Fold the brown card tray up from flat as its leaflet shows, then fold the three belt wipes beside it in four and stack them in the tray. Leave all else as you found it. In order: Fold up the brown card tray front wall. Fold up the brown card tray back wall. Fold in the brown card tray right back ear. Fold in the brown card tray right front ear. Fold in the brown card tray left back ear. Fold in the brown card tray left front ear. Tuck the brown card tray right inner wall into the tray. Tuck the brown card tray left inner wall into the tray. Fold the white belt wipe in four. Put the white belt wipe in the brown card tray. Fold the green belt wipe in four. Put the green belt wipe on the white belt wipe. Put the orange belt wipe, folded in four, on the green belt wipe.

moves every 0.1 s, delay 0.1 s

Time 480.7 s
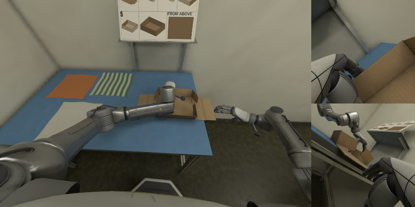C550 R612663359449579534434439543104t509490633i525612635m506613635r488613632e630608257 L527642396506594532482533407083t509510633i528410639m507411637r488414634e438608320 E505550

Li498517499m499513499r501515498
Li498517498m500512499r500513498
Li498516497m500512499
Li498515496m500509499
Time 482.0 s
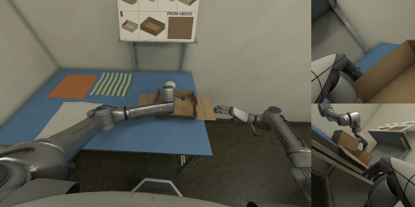C550 R609664359448579533433438542104t509490633i525612635m506613635r488613632e629609259 L527642396506594532482533407060t509510633i524436635m507432635r488432631e438608320 E505550

R485496503500496500500
R485494502500495500500
R483493503500494500500 Li501494501
R482492504500494499500i500504499m502504499 Li503490502
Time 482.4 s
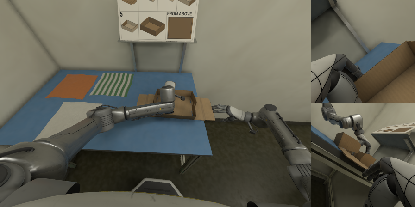C550 R604662360445578529431438537103t509490633i525610635m505609636r488613632e627609262 L527642396506594532481533407062t509512632i524436635m507432635r488432631e438608320 E505550

R483491504500494499500m502505499 Li503488502
R484491504499494499500i500504499m502506499 Li503492501
R484491504499494499500i500503499m502507499 Li499502500
R484491504500494499500m502508499e499494513 Li498507499
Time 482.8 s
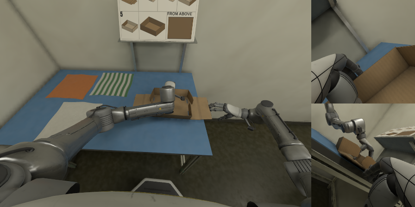C550 R598659362443578525429438532104t509490633i525612635m506609636r488613632e627608265 L527642396506594532481533407069t508513632i527424637m507432636r488432631e438608320 E505550

R484491504500494499500i500502499 Li498507499r501501501
R484490504500493498500i500501500m502509499 Li499507499
R483491504500493498500i500501500m502509499 Li499507498
R484491504499493499500i500501500 Li499507498r500500499
